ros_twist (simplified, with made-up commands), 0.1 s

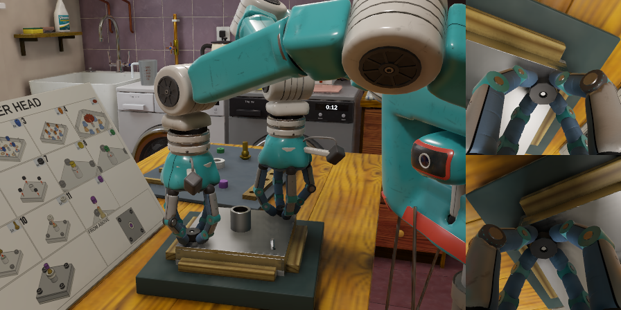R 367 -63 76, 1 -1 -100, 100 -5 1, 20, tips 0 -17 122, 17 0 123, 0 17 122, -17 0 123. L 527 -6 74, 1 0 -100, 76 65 1, 19, tips 0 17 123, 17 0 123, 0 -16 122, -15 0 123. Base. Camera 606 666 383, -20 -94 -27, -98 21 -1

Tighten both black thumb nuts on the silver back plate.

right_twist: {linear: {x: 0.000, y: 0.000, z: 0.000}, angular: {x: 0.08, y: -0.01, z: -2.00}}
right_gripper: {position: 0.006}
right_thumb: {thumb_x: 0.000, thumb_y: 0.000, thumb_z: 0.000}
right_index: {index_x: 0.000, index_y: 0.000, index_z: 0.000}
right_middle: {middle_x: 0.000, middle_y: 0.000, middle_z: 0.000}
right_ring: {ring_x: 0.000, ring_y: 0.000, ring_z: 0.000}
left_twist: {linear: {x: 0.009, y: 0.007, z: 0.000}, angular: {x: -0.03, y: 0.03, z: -1.97}}
left_gripper: {position: 0.004}
left_thumb: {thumb_x: 0.000, thumb_y: -0.010, thumb_z: -0.010}
left_index: {index_x: -0.022, index_y: 0.000, index_z: -0.010}
left_middle: {middle_x: 0.000, middle_y: 0.020, middle_z: -0.010}
left_ring: {ring_x: 0.019, ring_y: 0.000, ring_z: -0.020}
cmd_vel: {linear: {x: 0.000, y: 0.000}, angular: {z: 0.00}}
